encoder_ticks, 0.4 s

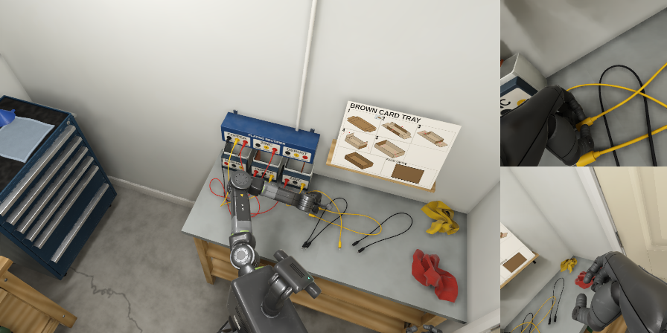R joints 147 89 -97 124 -77 55 -93, 424 -261 371, 31 85 -42, 94 -35 -1, 9, tips 17 29 106, 18 64 108, 6 43 74, -10 40 66, -22 39 59. L joints 116 71 -121 112 -130 64 -79, 523 390 11, 15 -15 -98, -73 -69 0, 2, tips 18 -34 107, 18 -57 108, 7 -44 67, -10 -40 60, -21 -39 54. Torso joints 197. Base. Camera -163 -286 1602, 25 53 -81, 90 -44 -1
3719,3064,948,3453,1168,2669,993,9,17,29,106,18,64,108,6,43,74,-10,40,66,-22,39,59,3366,2860,676,3323,571,2778,1149,2,18,-34,107,18,-57,108,7,-44,67,-10,-40,60,-21,-39,54,197,0,0,2048

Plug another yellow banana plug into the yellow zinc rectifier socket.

3718,3064,947,3454,1167,2668,993,9,17,29,106,18,65,108,6,44,74,-10,40,66,-22,39,59,3326,2721,710,3179,616,2745,1148,0,18,-40,104,19,-51,105,7,-45,63,-10,-41,57,-21,-40,52,197,0,0,2048
